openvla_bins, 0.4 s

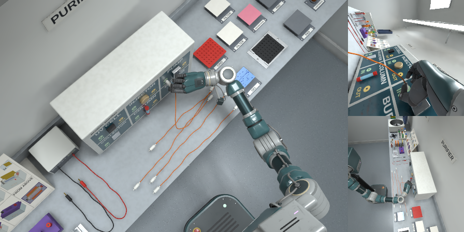R -12 -118 1372, -87 -6 50, -48 35 -80, 9, tips 18 29 107, 18 64 108, 6 43 73, -10 40 63, -22 39 57. Base. Camera 1483, 1 -28 -96

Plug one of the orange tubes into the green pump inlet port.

127 128 129 128 128 129 12 127 132 128 128 125 128 128 128 128 128 129 129 128 127 130 128 128 128
